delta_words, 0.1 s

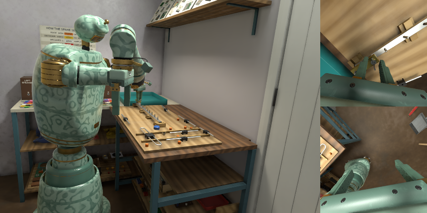R -115 169 691, 0 100 0, -13 0 -99, 110. L -147 350 1707, 0 100 0, -45 0 -89, 29. Base. Camera 440, 1 23 97, 100 -6 0

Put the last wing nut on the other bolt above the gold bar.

R right 0 L right 1 up 9 near 1 tipaway 0 B500500500
